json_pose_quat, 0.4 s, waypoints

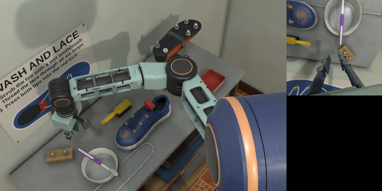R 608 182 131, 18 1 -98, -50 86 -9, 29. Base. Camera -73 336 1132, 50 -35 -79, -65 -76 -7
{"arm": {"position": [0.608, 0.182, 0.131], "rotation": [0.088, -0.264, 0.960, -0.021], "gripper": 0.029}, "base": [0.000, 0.000, 0.000]}

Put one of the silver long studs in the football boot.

{"arm": {"position": [0.618, 0.238, 0.078], "rotation": [-0.004, -0.172, 0.985, -0.003]}}
